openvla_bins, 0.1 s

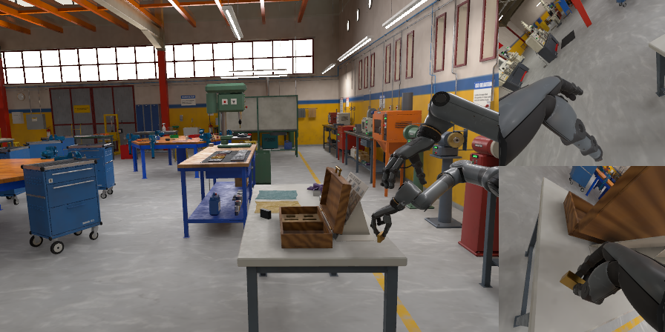R 572 293 1607, 3 99 15, -79 -7 61, 8, tips 16 33 123, 24 58 125, 6 58 124, -14 43 56. L 456 46 1086, 3 99 15, 99 -5 15, 96, tips 17 13 122, 29 -106 123, 6 -107 125, -18 -107 121. Base. Camera 1429, -3 -99 -15

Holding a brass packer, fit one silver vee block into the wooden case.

128 126 128 128 128 128 0 128 128 128 128 128 128 128 128 128 128 128 128 128 128 128 128 128 128 255 128 128 128 128 128 128 128 128 128 128 128 128 128 128 128
